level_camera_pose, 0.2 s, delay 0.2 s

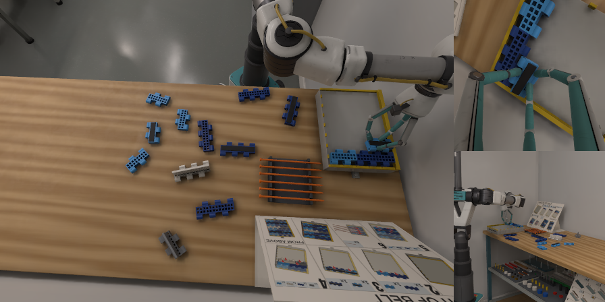R 482 622 258, -2 96 -27, 5 27 96, 25, tips 0 -24 199, 14 8 199, -14 8 199. Base. Camera 682, 0 94 34, 100 0 0
R620656314498596473505527596025t500500500i500500500m500500500 B500500500

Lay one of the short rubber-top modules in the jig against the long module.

R620656313498596473505527596010t500504499i493497498m507497498
